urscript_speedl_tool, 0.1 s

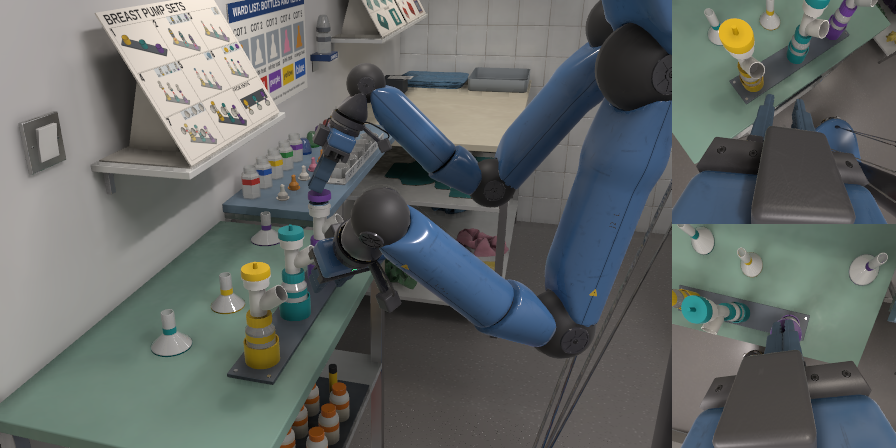R -50 449 1279, -45 89 -5, -10 1 100, 5. L -25 480 925, -33 71 63, 89 0 46, 28. Base. Camera 1485, -1 39 92, 100 2 0

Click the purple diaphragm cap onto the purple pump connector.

speedl(in_tool([-0.009, 0.000, 0.020, 0.00, 0.00, 0.00]), a=5) # right
rq_move(255) # right
speedl(in_tool([0.000, 0.000, 0.000, 0.00, 0.00, 0.00]), a=5) # left
rq_move(178) # left
set_base([0.000, 0.000, 0.00])
